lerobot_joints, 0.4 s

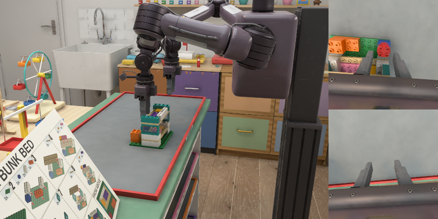R joints 123 52 -128 119 -71 12 -27, 422 -239 117, 0 0 -100, -2 -100 0, 44. L joints 105 11 -112 92 -70 14 -11, 470 9 87, 0 0 -100, -3 -100 0, 40. Torso joints 686. Base. Camera 84 1235 530, 23 -92 -32, -97 -24 0
{"right_j1.pos": 123.4, "right_j2.pos": 51.9, "right_j3.pos": -127.6, "right_j4.pos": 118.8, "right_j5.pos": -71.3, "right_j6.pos": 12.2, "right_j7.pos": -26.5, "right_grip.pos": 40, "left_j1.pos": 105.5, "left_j2.pos": 11.0, "left_j3.pos": -112.2, "left_j4.pos": 92.1, "left_j5.pos": -70.3, "left_j6.pos": 14.0, "left_j7.pos": -10.9, "left_grip.pos": 36, "t1.pos": 685.5, "forward.pos": 0.0, "left.pos": 0.0, "turn_left.pos": 0.0}

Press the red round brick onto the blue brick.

{"right_j1.pos": 123.5, "right_j2.pos": 51.8, "right_j3.pos": -127.6, "right_j4.pos": 118.8, "right_j5.pos": -71.4, "right_j6.pos": 12.3, "right_j7.pos": -26.5, "right_grip.pos": 40, "left_j1.pos": 114.8, "left_j2.pos": 18.2, "left_j3.pos": -114.0, "left_j4.pos": 99.2, "left_j5.pos": -70.7, "left_j6.pos": 20.2, "left_j7.pos": -11.9, "left_grip.pos": 64, "t1.pos": 684.3, "forward.pos": 0.0, "left.pos": 0.1, "turn_left.pos": 0.0}
